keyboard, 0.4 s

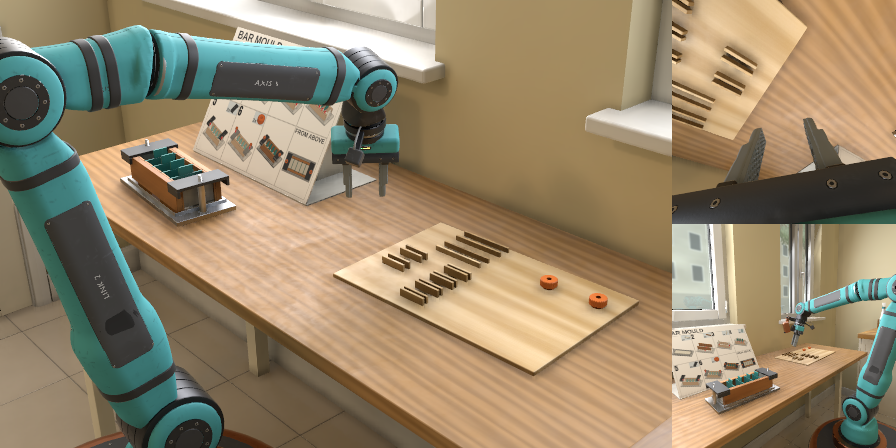R 32 650 1489, 0 96 28, -100 0 0, 46. Camera 1561, -1 43 90, 100 3 0

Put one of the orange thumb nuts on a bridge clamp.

> d83 f2 s49 k5 q14 l1
